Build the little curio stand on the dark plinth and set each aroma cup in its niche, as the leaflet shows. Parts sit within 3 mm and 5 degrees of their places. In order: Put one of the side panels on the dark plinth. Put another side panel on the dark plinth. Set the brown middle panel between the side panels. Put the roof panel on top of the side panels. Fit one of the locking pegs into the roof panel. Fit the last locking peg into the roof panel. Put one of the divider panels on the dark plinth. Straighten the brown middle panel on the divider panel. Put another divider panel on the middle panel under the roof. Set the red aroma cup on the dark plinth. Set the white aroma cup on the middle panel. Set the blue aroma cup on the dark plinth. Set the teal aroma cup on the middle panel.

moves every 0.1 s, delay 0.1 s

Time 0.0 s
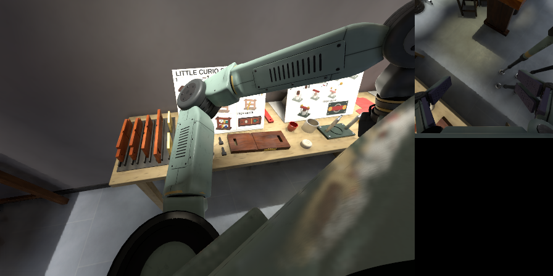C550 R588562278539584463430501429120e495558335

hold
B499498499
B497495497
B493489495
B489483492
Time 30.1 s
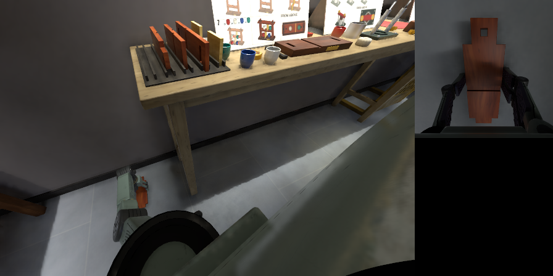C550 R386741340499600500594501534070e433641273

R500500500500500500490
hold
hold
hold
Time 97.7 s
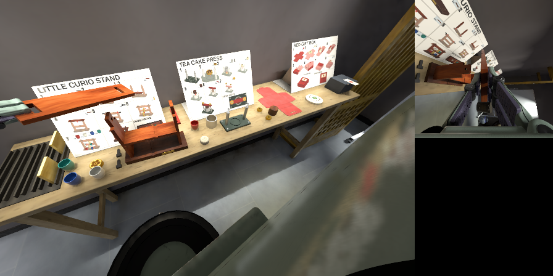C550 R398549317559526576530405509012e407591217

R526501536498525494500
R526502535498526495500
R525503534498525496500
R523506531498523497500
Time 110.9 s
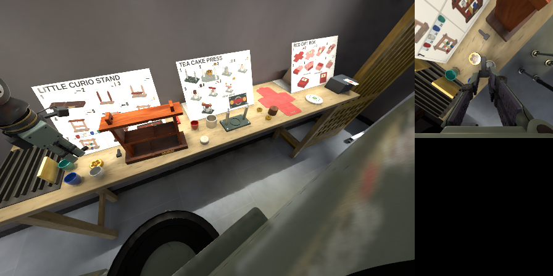C550 R389591316498600510583507444019e406555224

R496472510499529500500e500485518
R504472517499528499500
R513471525499528497500e500482533
R523474530498523496500e504476535
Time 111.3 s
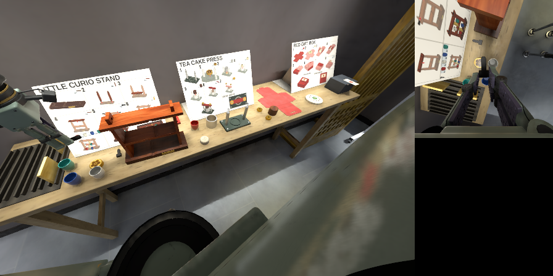C550 R390578323504600508552505415019e406548235

R530477533498519496500e504481537
R529489527499512496500e502492528
R523500519500507497500
R514507510500503498500
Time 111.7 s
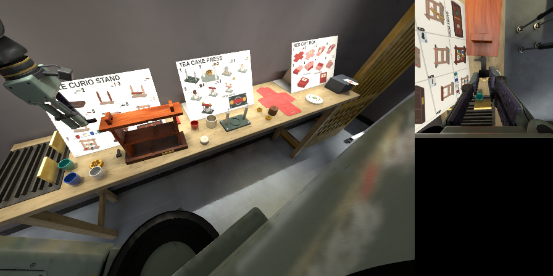C550 R402573334511599504533500406019e407543248

R509508505
R504505502
hold
hold
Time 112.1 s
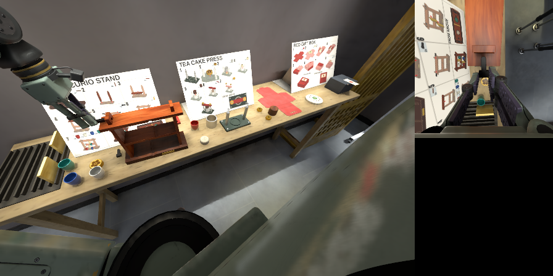C550 R404575336511599504533500405019e407544249

hold
hold
hold
R502502501500501500500
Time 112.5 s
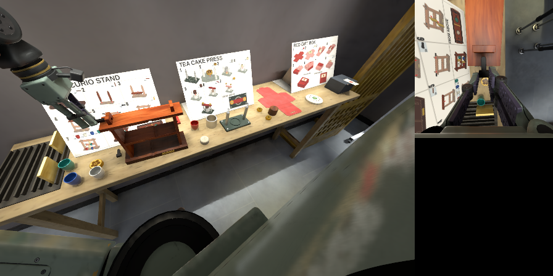C550 R404575336512599504533500405019e407544248

R504504502500502500500
R505503502
R505501502
R506500502
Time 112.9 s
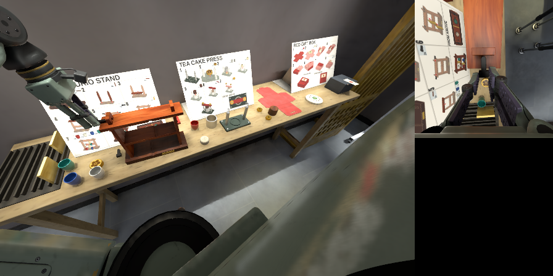C550 R406576336512599504531500405019e407545249

R506500502
hold
hold
hold
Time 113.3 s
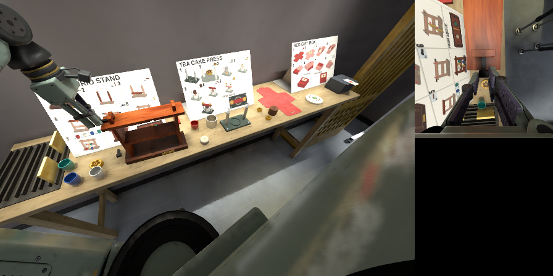C550 R407576337512599504531500405019e407544249

hold
hold
R496500499
R493500498
